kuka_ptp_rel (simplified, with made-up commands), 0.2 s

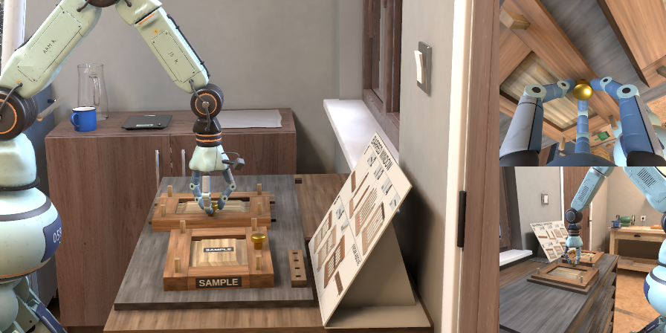R joints 2 27 112 1 33 156, 436 -12 74, 0 0 -100, -93 -37 0, 26, tips 0 -21 145, 19 11 146, -17 10 146. Torso joints 265. Base. Camera 540 -1889 672, 0 97 -26, 100 0 -2

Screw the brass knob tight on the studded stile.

PTP_REL {A1 0.05, A2 0.09, A3 -0.19, A4 -0.06, A5 0.13, A6 7.54}
GRIP(10.6)
